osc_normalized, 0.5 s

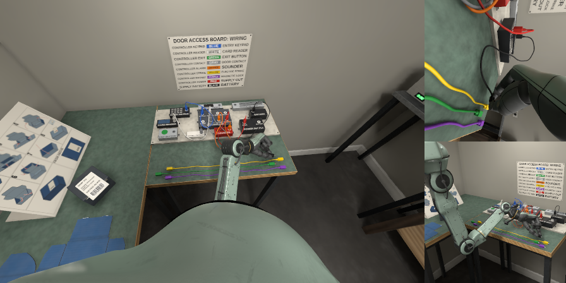R 590 -152 891, -3 -81 -58, 100 -1 -3, 0, tips 17 43 150, 21 70 152, 8 54 75, -14 51 67. Base. Head 14 53. Camera 102 17 1568, 58 14 -80, 23 -97 0

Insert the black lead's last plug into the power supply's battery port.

[0.188, 0.050, 0.248, 0.414, -0.003, -0.011, 1.00, 0.001, 0.023, -0.010, 0.006, -0.016, -0.008, 0.000, 0.000, 0.000, 0.000, 0.000, 0.000, 0.000, 0.000, 0.000, 0.000, 0.000]
